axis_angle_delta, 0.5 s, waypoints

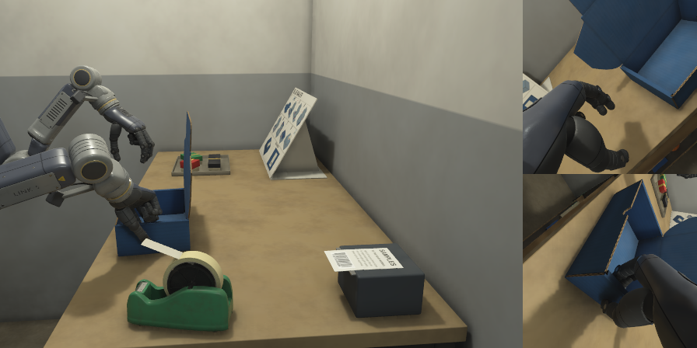R 606 -113 34, 41 -6 -91, -1 100 -7, 4, tips 15 45 122, 23 63 124, 6 64 123, -10 43 56, -22 42 51. L 520 212 138, 0 0 -100, -97 24 0, 60, tips 15 -9 124, 24 -85 125, 6 -84 125, -10 -40 66, -21 -39 60. Base. Camera 768 -1007 422, 8 96 -27, 100 -9 -1

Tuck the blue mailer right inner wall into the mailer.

right position: 0.1 0.1 -0.4; rotation: 0.22 0.08 -0.97 0.5; gripper: 0.0; thumb: 0.2 2.4 -1.3; index: -0.1 -0.9 -0.3; middle: 0.0 -0.9 -0.3; ring: 0.0 0.0 0.0; little: 0.0 0.0 0.0
left position: -1.1 15.3 1.7; rotation: 0.01 0.00 1.00 32.0; gripper: 6.0; thumb: 0.0 0.0 0.0; index: 0.0 -0.1 0.0; middle: 0.0 0.0 0.0; ring: 0.0 0.0 -0.1; little: -0.1 0.0 -0.1
base: 0.0 0.0 0.0
